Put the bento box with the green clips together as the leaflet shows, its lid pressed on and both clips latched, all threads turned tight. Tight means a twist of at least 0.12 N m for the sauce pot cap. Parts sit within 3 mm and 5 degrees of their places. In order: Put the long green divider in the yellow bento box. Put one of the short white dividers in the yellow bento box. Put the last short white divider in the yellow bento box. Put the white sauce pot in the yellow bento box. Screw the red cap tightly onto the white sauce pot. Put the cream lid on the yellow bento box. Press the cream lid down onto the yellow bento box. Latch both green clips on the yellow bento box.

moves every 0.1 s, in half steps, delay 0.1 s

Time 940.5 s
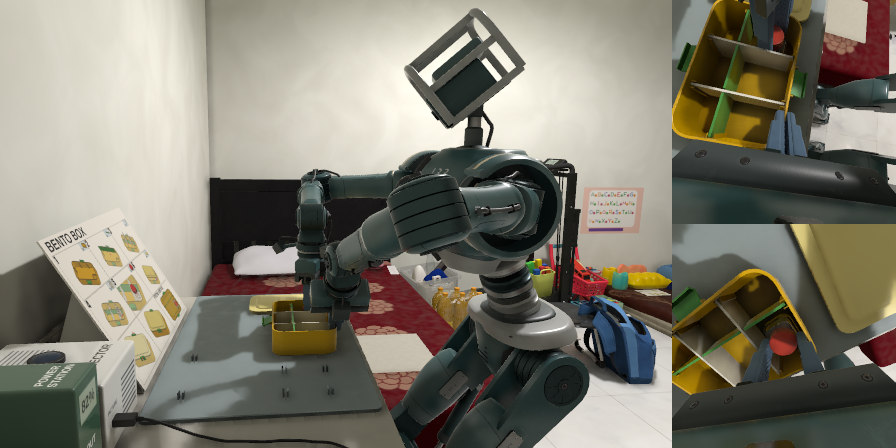C509 R487596523500600500539500592035e486531598 L500594495492580559599500513002e528521397

R498506501500616500500
R499506503501614502500
R499506503501612502500
R499506503501612502500e501506502
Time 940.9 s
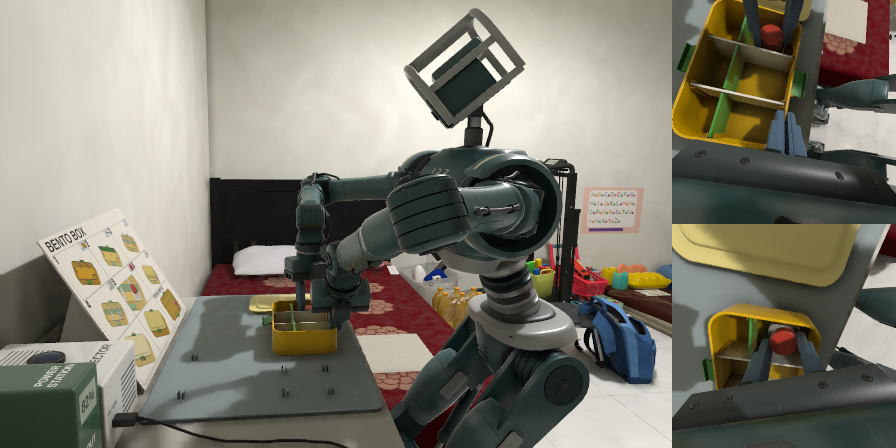C509 R487596523501600500594499533035e487534598 L500594495492580559599500513002e528521398

R499506503501614502500
R502506504503614501500
R502506504502612499500
R502506504502612499500
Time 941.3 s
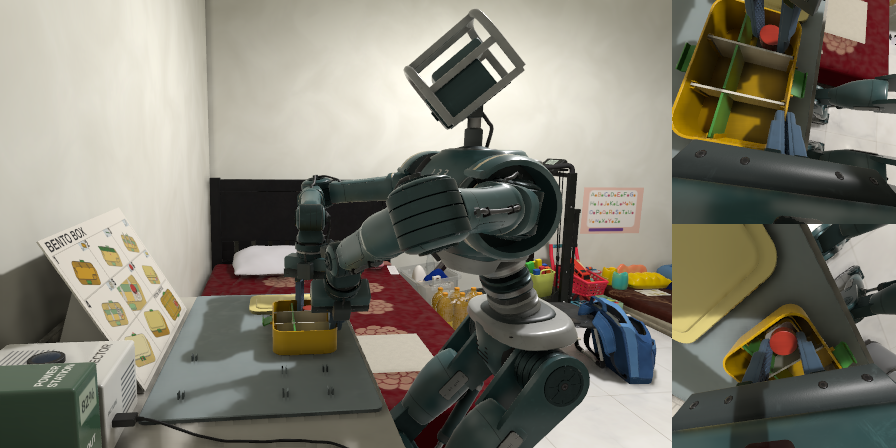C509 R487597523501600499589499455035e487536598 L501594495492580559599500513002e528521397

R501504502502614499500
R503504501503612501500
R500506500501614502500
R499506498500616500500
